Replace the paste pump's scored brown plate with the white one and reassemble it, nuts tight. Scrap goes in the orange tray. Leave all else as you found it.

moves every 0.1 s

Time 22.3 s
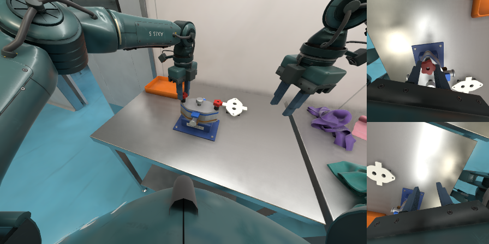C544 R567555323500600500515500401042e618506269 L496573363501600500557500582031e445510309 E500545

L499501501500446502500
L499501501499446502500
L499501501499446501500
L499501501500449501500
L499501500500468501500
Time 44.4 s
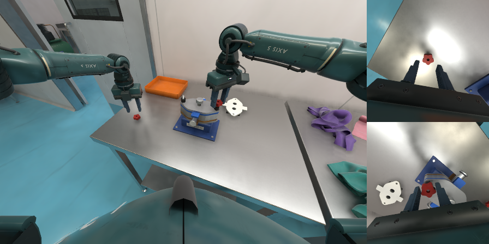C544 R530571351501600500414501449042e589523305 L437596367500600499599501513042e404521303 E500545

R500499500500523500500
R500500500500542500500
R500500499500552500500
R499500499499554500500
R499500500499554500500e499494499
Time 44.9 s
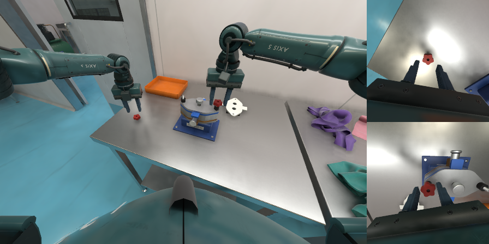C544 R530571350500600500400500509042e589522305 L437596367500600499599501513042e404521303 E500545

R500501500500554500500
R500500500500554500500
R500500500500554500500
R500500500500554500500e499492498
R499500500500554500500
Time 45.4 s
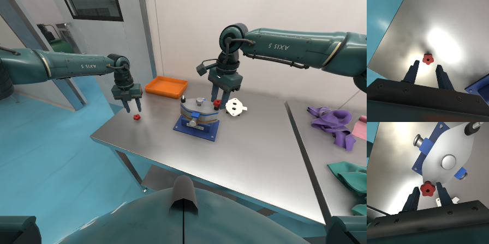C544 R530571350500600500463500593042e589519304 L437596367500600499599501513042e404522303 E500545

R500500500500554500500
R500500500500554500500
R500500500500554500500
R500500500500554500500e498491498
R500500500500554500500
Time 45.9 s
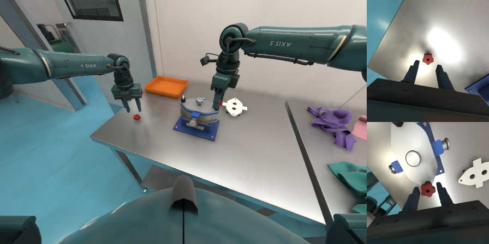C544 R530571350499600500550500587042e588515303 L437596367500600499599501513042e404521303 E500545

R500499500500554500500
R500500500500554500500
R500500500500554500500
R500500500500554500500e496490498
R500500500500554500500
